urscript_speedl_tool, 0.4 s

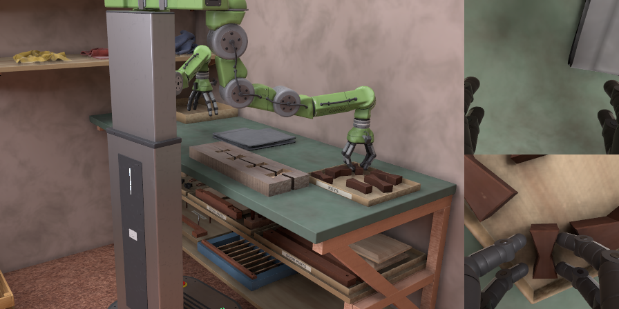R 476 571 1742, 0 100 0, -99 0 -11, 31, tips 18 -23 147, 18 23 147, -18 23 147, -18 -23 147. L -132 477 2253, 0 100 0, 71 0 -70, 126, tips 18 74 147, 18 -74 147, -18 -74 147, -18 74 147. Base. Camera 1425, 0 29 96, 100 -1 0

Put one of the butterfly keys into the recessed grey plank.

speedl(in_tool([0.000, 0.005, 0.000, 0.00, 0.00, 0.00]), a=5) # right
rq_move(214) # right
set_thumb([0.000, 0.012, 0.000]) # right
set_index([0.000, -0.014, 0.001]) # right
set_middle([0.000, -0.014, 0.001]) # right
set_ring([0.000, 0.014, 0.001]) # right
speedl(in_tool([0.000, 0.000, 0.000, 0.00, 0.00, 0.00]), a=5) # left
rq_move(0) # left
set_thumb([0.000, 0.000, 0.000]) # left
set_index([0.000, 0.000, 0.000]) # left
set_middle([0.000, 0.000, 0.000]) # left
set_ring([0.000, 0.000, 0.000]) # left
set_base([0.000, 0.000, 0.000])
